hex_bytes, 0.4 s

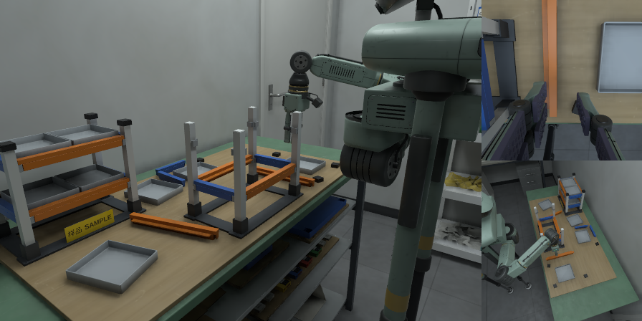R 176 293 1140, -5 100 3, 60 0 80, 33. Base. Camera 461, 0 31 95, 100 1 0

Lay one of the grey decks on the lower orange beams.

916ACAAFF812777809B8C800800800
